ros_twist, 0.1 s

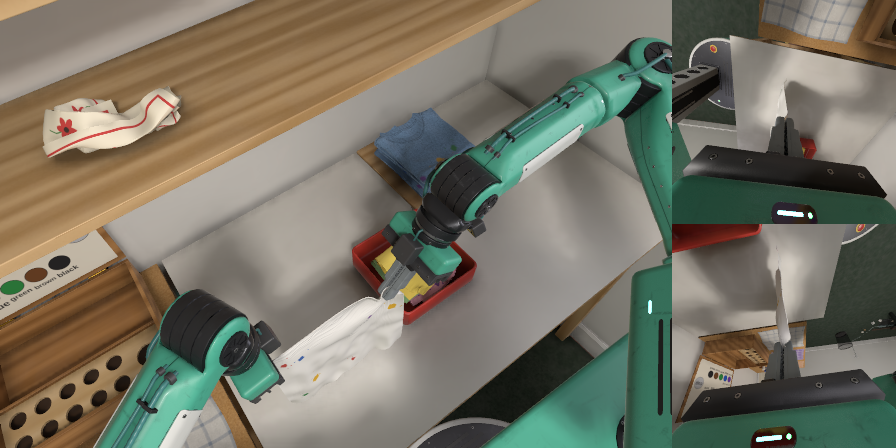R 403 63 270, 0 59 -81, -100 -4 -3, 2. L 398 284 272, 4 -17 -98, 100 5 3, 2. Base. Camera 134 279 938, 52 -26 -81, -53 -84 -7

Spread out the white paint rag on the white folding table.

right_twist: {linear: {x: 0.000, y: 0.000, z: 0.000}, angular: {x: 0.00, y: 0.00, z: 0.00}}
right_gripper: {position: 0.001}
left_twist: {linear: {x: 0.000, y: 0.000, z: 0.000}, angular: {x: 0.00, y: 0.00, z: 0.00}}
left_gripper: {position: 0.000}
cmd_vel: {linear: {x: 0.000, y: 0.000}, angular: {z: 0.00}}
